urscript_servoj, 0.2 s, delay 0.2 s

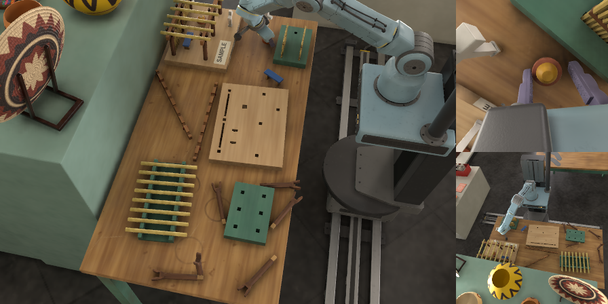R joints 1 60 -26 83 -16 61 102, 581 -218 27, -30 -30 -91, -71 71 0, 53. Torso joints 508. Base. Camera 457 1132 1294, 11 -52 -85, -98 -19 0
servoj([0.0114, 1.0555, -0.4482, 1.4412, -0.2793, 1.0638, 1.7760])
rq_move(67)
set_torso([0.508])
set_base([0.000, 0.000, 0.0000])

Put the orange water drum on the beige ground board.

servoj([0.0106, 1.0543, -0.4475, 1.4448, -0.2798, 1.0579, 1.7738])
rq_move(209)
